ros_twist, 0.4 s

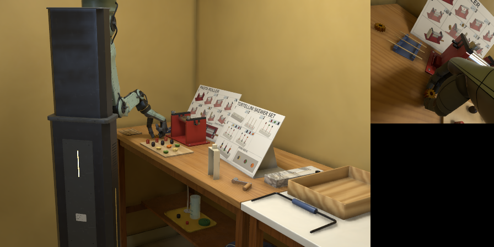R 641 -77 864, 0 1 -100, 56 -83 0, 20, tips 20 36 148, 31 75 149, 8 75 149, -13 49 76. Base. Camera -1761 -804 1523, 95 22 -23, 23 -97 1

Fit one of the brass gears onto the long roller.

twist: {linear: {x: -0.092, y: -0.041, z: 0.133}, angular: {x: 0.01, y: 0.06, z: -0.10}}
gripper: {position: 0.005}
thumb: {thumb_x: 0.001, thumb_y: 0.019, thumb_z: -0.009}
index: {index_x: 0.000, index_y: -0.011, index_z: -0.004}
middle: {middle_x: -0.003, middle_y: -0.011, middle_z: -0.004}
ring: {ring_x: 0.000, ring_y: 0.000, ring_z: -0.010}
cmd_vel: {linear: {x: 0.000, y: 0.000}, angular: {z: 0.000}}
